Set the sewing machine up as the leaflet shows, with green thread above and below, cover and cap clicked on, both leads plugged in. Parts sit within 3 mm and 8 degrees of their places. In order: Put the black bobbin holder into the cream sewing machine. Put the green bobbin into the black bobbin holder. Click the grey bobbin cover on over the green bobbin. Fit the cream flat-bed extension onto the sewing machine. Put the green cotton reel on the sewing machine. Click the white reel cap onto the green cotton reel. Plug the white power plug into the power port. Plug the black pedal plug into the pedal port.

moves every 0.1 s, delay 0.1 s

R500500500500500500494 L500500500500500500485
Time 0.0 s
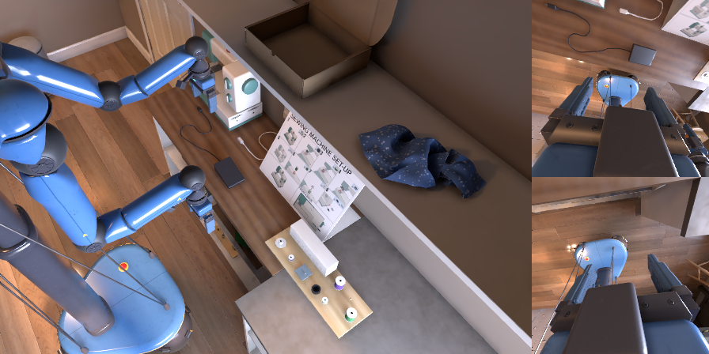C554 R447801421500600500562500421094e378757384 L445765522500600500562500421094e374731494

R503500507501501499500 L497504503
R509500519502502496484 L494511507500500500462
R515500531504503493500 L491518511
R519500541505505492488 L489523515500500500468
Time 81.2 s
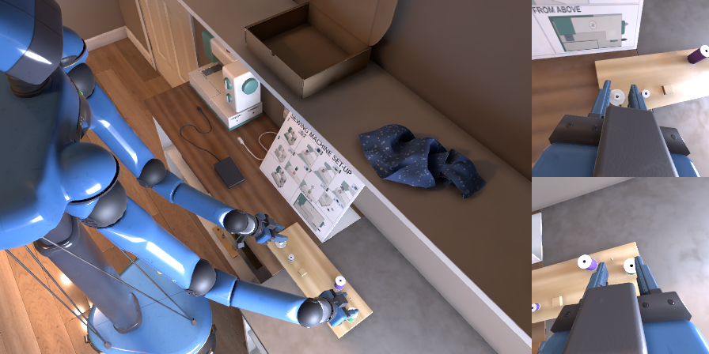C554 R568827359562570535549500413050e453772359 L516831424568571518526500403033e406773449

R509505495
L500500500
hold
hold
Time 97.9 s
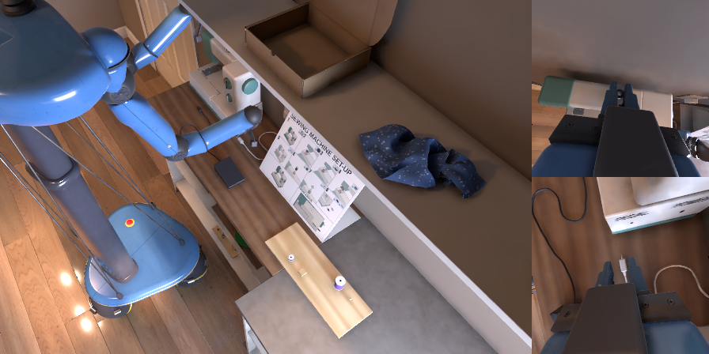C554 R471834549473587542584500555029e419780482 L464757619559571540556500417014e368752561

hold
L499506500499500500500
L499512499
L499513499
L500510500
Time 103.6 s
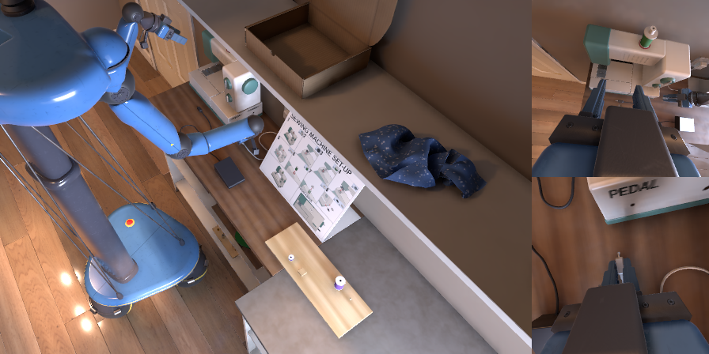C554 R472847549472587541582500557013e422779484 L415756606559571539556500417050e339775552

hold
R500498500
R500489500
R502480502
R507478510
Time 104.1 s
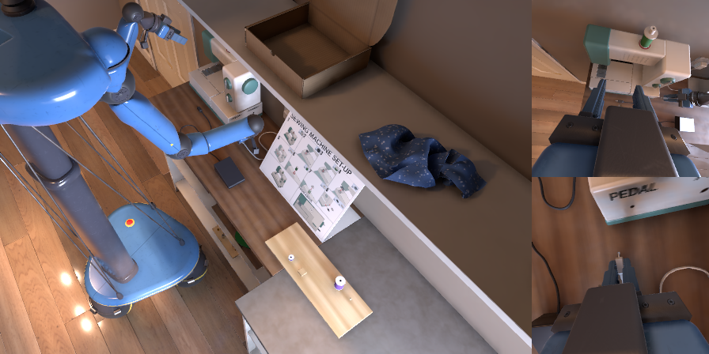C554 R472845549472587541583500556013e422779483 L415756606559571539556500417050e339775552

R514480519
R520488527
R523497531
R524501532500501500500
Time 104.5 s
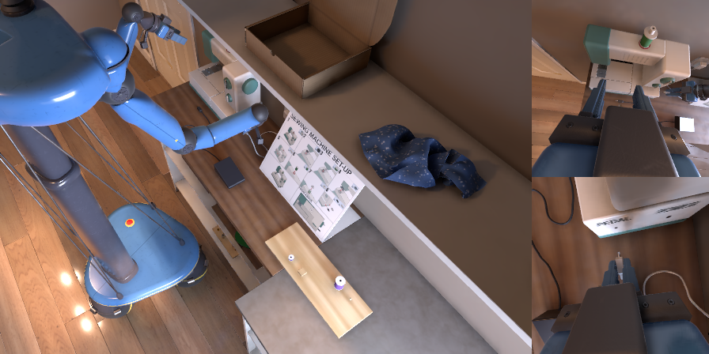C554 R477837557472587541582500557013e428775489 L415755606559571539556500417050e339775552

R524500531
R520499526
R515499519
R508499510
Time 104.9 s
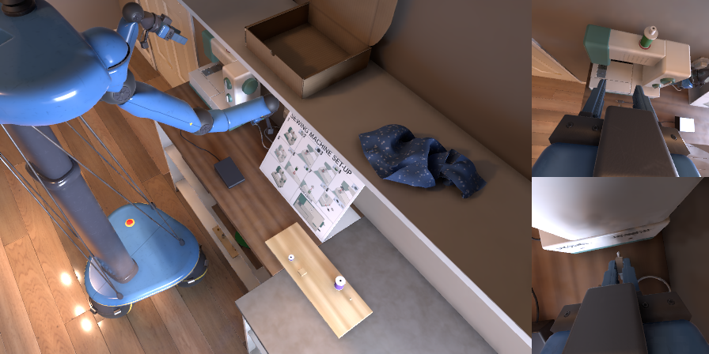C554 R487838570471586541583501556013e442763501 L415756606559571539556500417050e339775552

hold
hold
hold
hold
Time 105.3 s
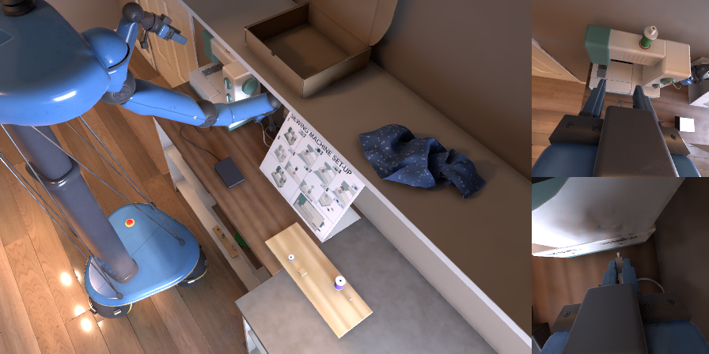C554 R489837573472587541583500556013e445760504 L415756606559571539556500417050e339775552

R500498506
R500497511
R498498510
R497499508
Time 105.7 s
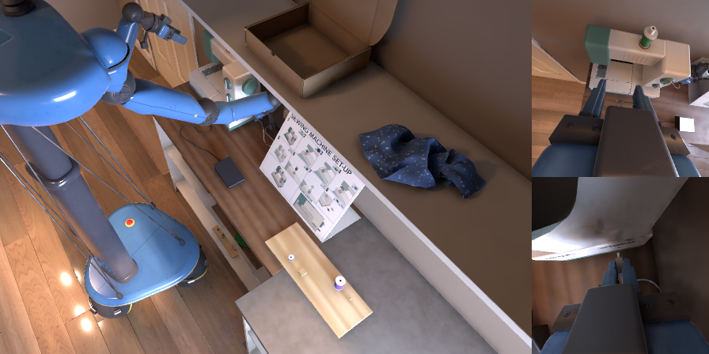C554 R489837575472586542583500556013e446758506 L415756606559571539556500417050e339775552

R496499506
R495500506
R496500506
hold
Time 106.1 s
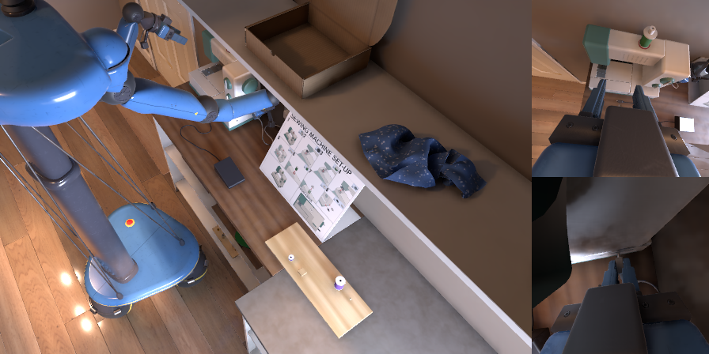C554 R489837577472587541583500556013e446757507 L415756606559571539555500417050e339775552

hold
hold
R496500506
R494500508
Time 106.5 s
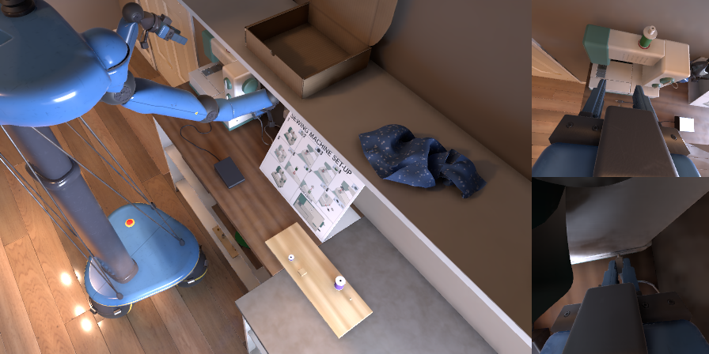C554 R488837577472587541583500556013e446757507 L415755606559571539555500417050e339775552

R493500511
R492500512
R493500510
R494500508
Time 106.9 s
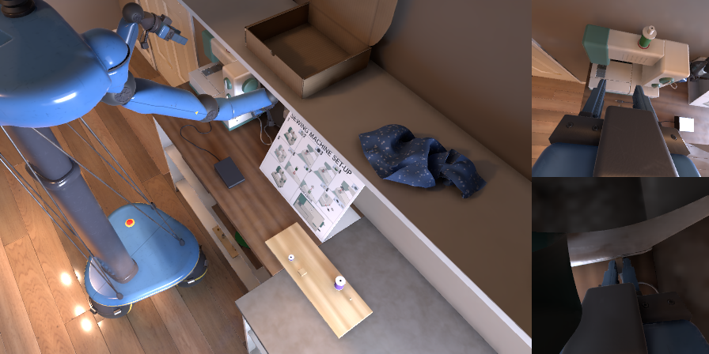C554 R488837579472587540583500556013e446757508 L416755605559571539555500417050e339775552

R496500505
R498500502
R500500500
R501500498
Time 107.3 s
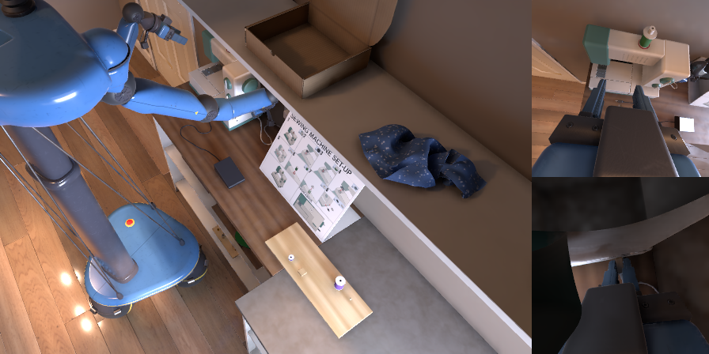C554 R488837579472587541583500556013e446757508 L415755606558571539556500417050e339775552

R501500498
hold
hold
hold
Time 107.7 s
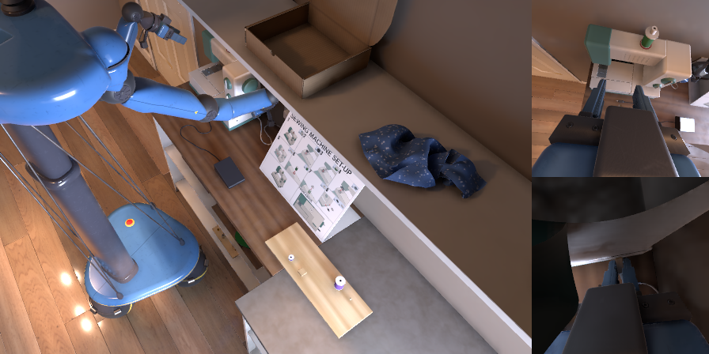C554 R488837579472587541583500556013e446757508 L415756607558571539556500417050e339775553

R500499500
R499499501500500500514
hold
hold
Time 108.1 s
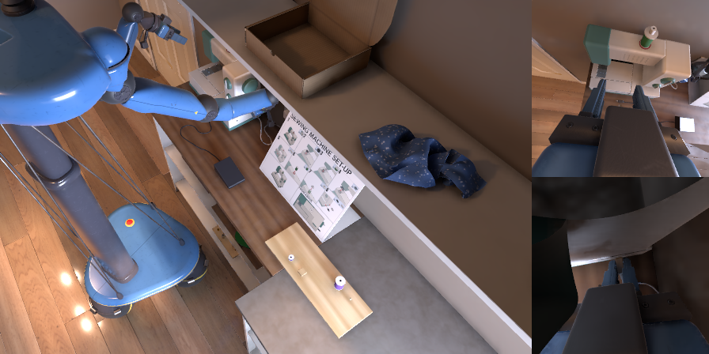C554 R488837578472586542583500556013e446757507 L415756606559571539556500417050e339775552

hold
hold
hold
hold
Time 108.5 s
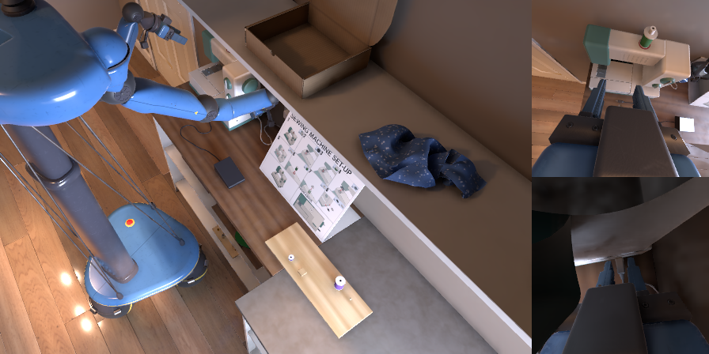C554 R488837578472586542583500556027e446757507 L415756606559571539555500417050e339775552

hold
hold
R499500500
hold
R499500500
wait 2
R503490494
R506480487
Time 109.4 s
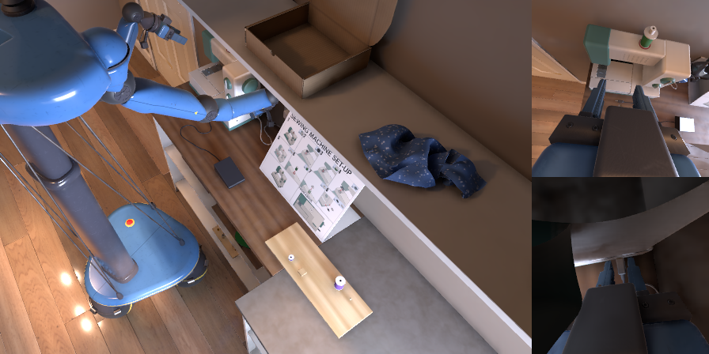C554 R487837579472586542583500556027e446757507 L415756606559571539556500417050e339775552

R504477478
R499478471
R485484468500500500500
R470492470499501500500
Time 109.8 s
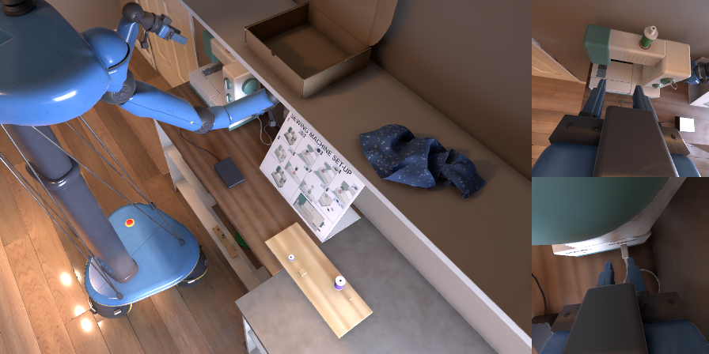C554 R489828570472586542583500556027e441765499 L415756606559571539555500417050e339775552

R460498473499501500500
R456500475500501499503
R454501475
R454501477499500500500
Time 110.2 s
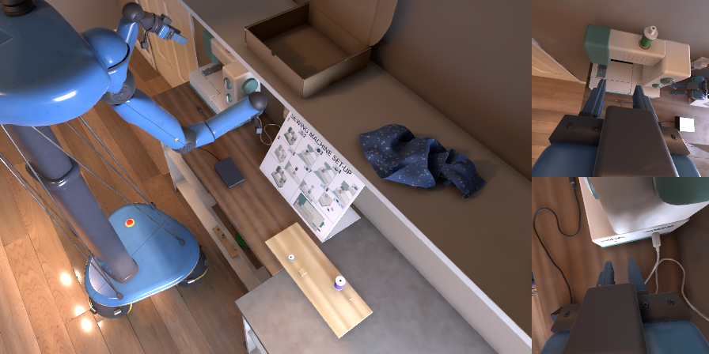C554 R476825559474587542584499555027e423778487 L415756606559571539556500417050e339775552

R453502483499501500500
R452502490
R452503503500501500500
R454503516499501499500
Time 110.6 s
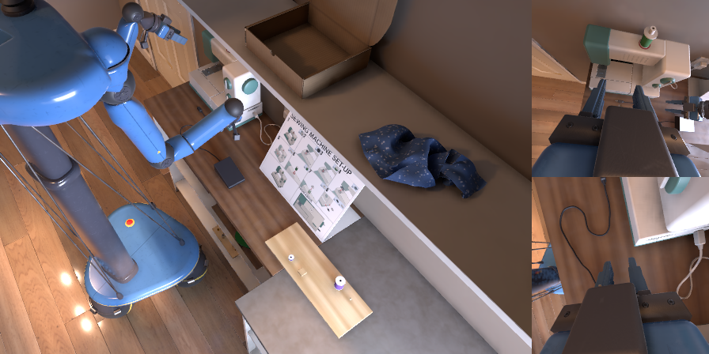C554 R453826549476588541585498553030e406784475 L415756606559571539556500417050e339775552

R460504528499501499500
R466504536499502499503
R471504540
R474505543500502499500
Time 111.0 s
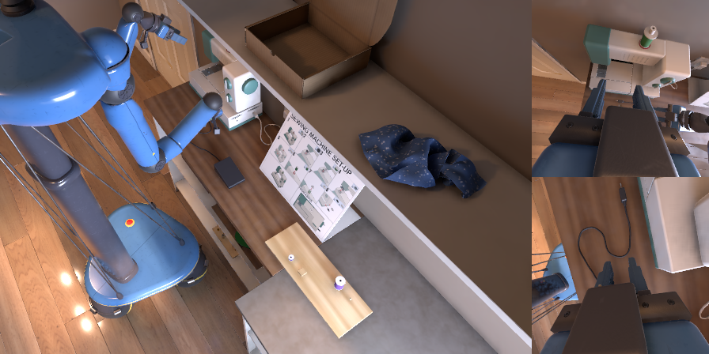C554 R435828560479589540586497551030e400784473 L415756606559571539556500417050e339775552

R478506545500502499500
R482506546500502499500
R486507547500502499500
R490508545499502498500
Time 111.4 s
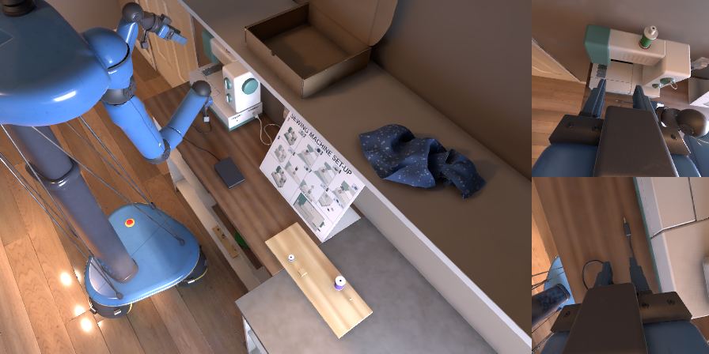C554 R425831580482590540587496549033e403783484 L415756606558571539556500417050e339775552

R494507537
R497505527500501499500
R500503513
hold
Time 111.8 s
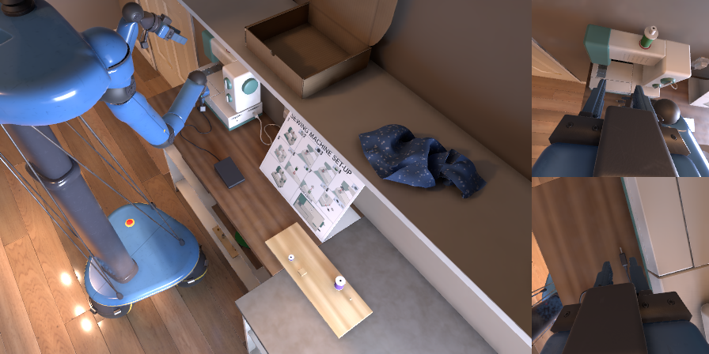C554 R421834596484591539588495547033e405779497 L415756606559571539556500417050e339775552

R501499500
hold
hold
hold
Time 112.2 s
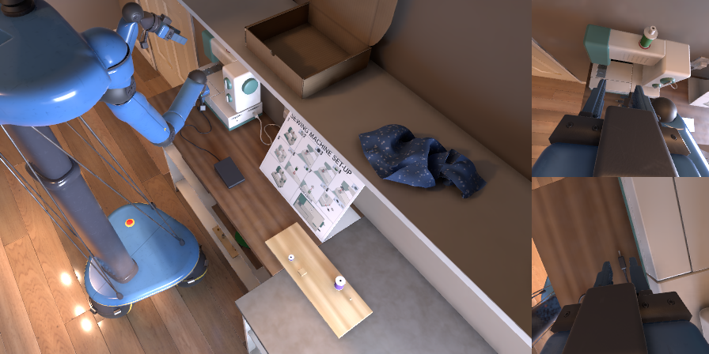C554 R421834597485591540588495547033e405778498 L415756606559571539556500417050e339775552

hold
R501500500
hold
hold
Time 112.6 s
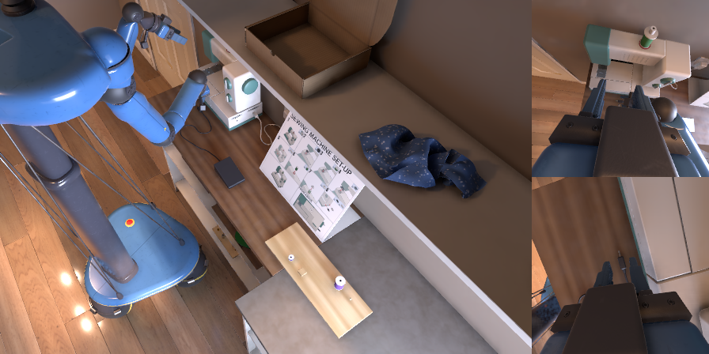C554 R421834597485591540588495547033e405778498 L415756606559571539556500417050e339775552

hold
R499509500500499500500
R499518499
R499521499500499500500
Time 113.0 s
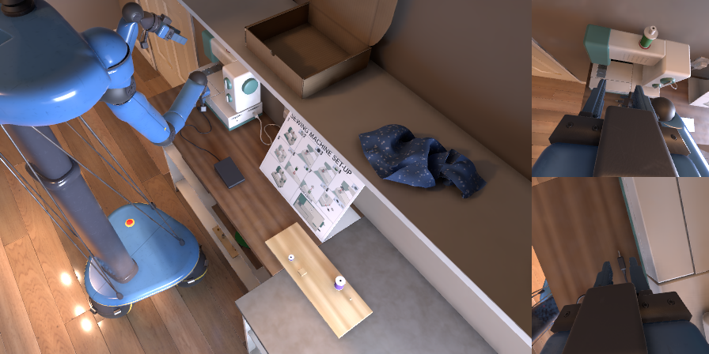C554 R421837597484591539588495547033e406778498 L415756606559571539556500417050e339775552

R500520499
R500517499
R500514499
R499508500
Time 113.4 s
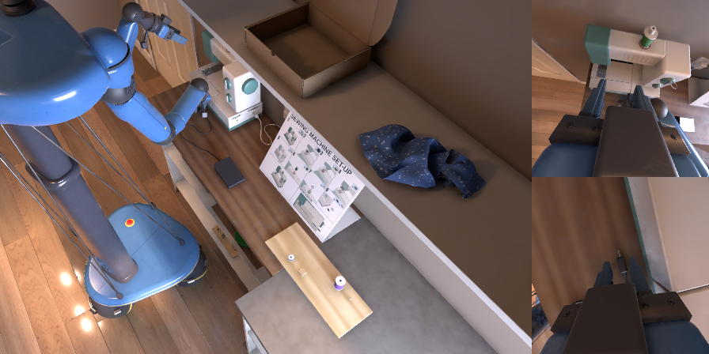C554 R421845597484591539588495548033e406778499 L415756606559571539556500417050e339775552

hold
R500500500
hold
R500500500500500500467
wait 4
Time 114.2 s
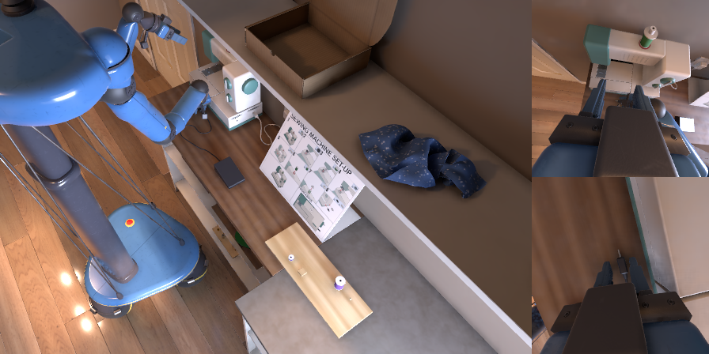C554 R421847597484591539588495548033e406778499 L415756606559571539556500417050e339775552

hold
hold
hold
R500497499
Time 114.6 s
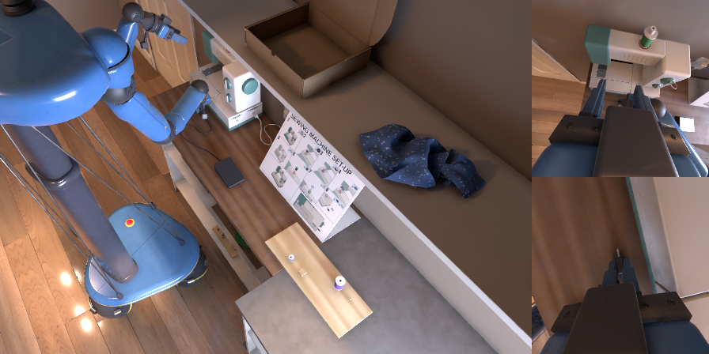C554 R421847597484591539588495548013e406778499 L415756606559571539556500417050e339775552

R501487499
R502478496
R508478483
R516482470500499501500
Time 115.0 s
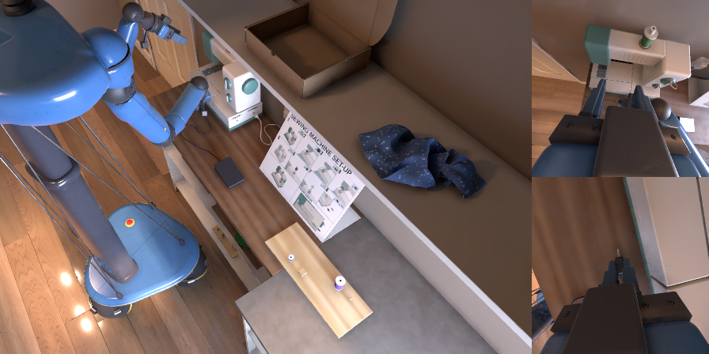C554 R422840595484590539588495548013e406778498 L415756606559571539556500417050e339775552

R521490461500498501500
R524497456499498501500
R525501454499498501500
R525501454499498501500
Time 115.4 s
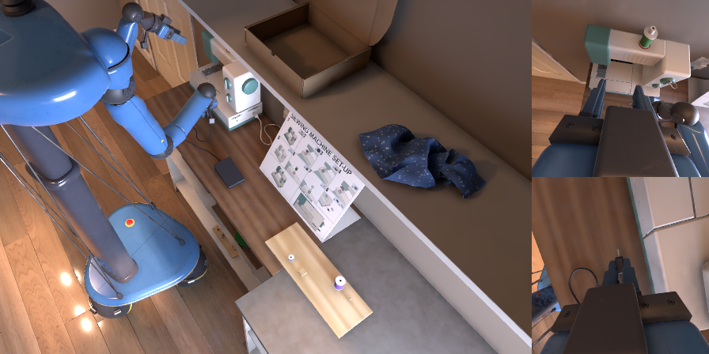C554 R432837577482590539586496550013e405782486 L415756606559571539555500417050e339775552

R525501454
R526501455499499501500
R529501458499498501500
R533501463499498501500
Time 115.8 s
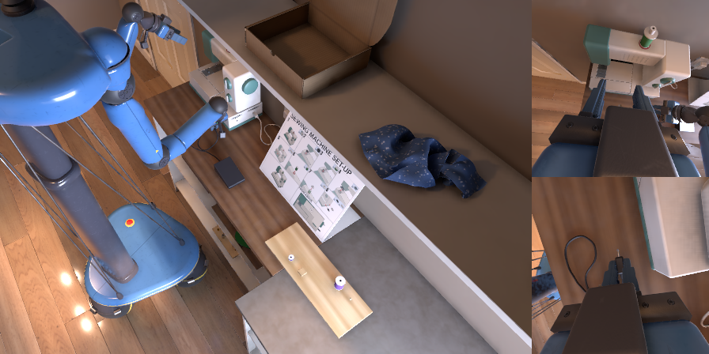C554 R443837558479590538585498552013e403784476 L415756606559571539555500417050e339775552

R538501476499498500500
R543501492499498500500
R542500510499498501500
R536500522
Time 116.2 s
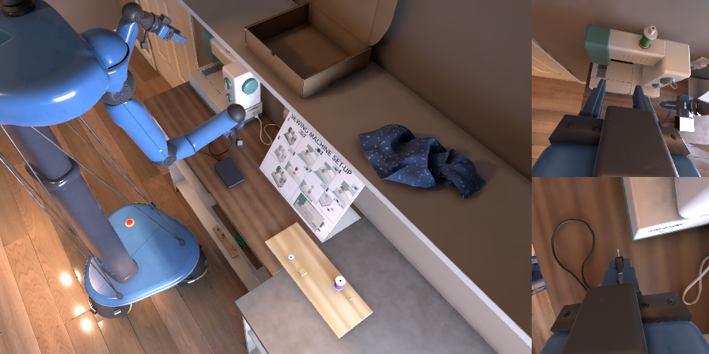C554 R460837550477590536584499555013e409783478 L415755606559571539556500417050e339775552

R527499523
R518499519499500499500
R509499511
hold
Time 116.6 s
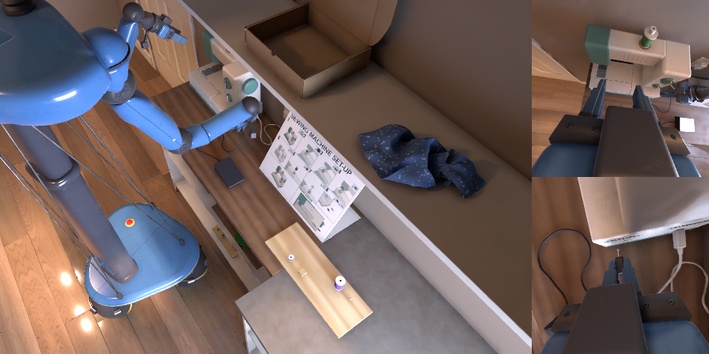C554 R471837559476591535583500555013e422778488 L415756606559571539556500417050e339775552

R500499500
hold
hold
R502499505
